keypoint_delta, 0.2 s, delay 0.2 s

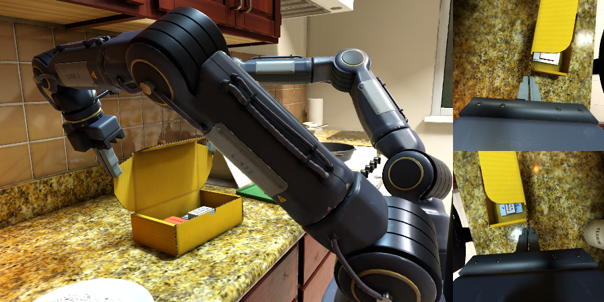R -46 168 941, -31 90 -30, -71 -1 70, 2. L -237 168 702, 22 90 37, 84 2 -54, 2. Base. Camera 341, 0 19 98, 100 2 0

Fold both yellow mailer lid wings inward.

R514512471477500525492501525 L530512493473500518476501504 B500500500
